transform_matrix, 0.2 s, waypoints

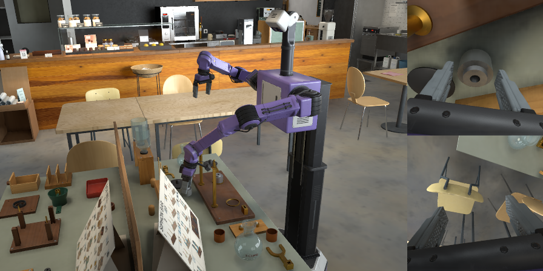R 361 -422 390, 7 -13 -99, 89 45 0, 94. L 587 23 39, 17 -10 -98, 52 86 0, 68. Base. Camera 959 1554 917, -27 -89 -36, -95 30 -2
right matrix: -0.447 0.892 0.067 0.361 0.882 0.452 -0.133 -0.422 -0.149 -0.001 -0.989 0.390; gripper: 0.094
left matrix: -0.839 0.517 0.172 0.587 0.507 0.856 -0.102 0.023 -0.200 0.001 -0.980 0.039; gripper: 0.068
base: 0.000 0.000 0.000

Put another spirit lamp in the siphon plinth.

right matrix: -0.447 0.892 0.067 0.360 0.882 0.452 -0.133 -0.422 -0.148 -0.001 -0.989 0.390
left matrix: -0.838 0.516 0.176 0.587 0.506 0.856 -0.103 0.023 -0.204 0.003 -0.979 0.025
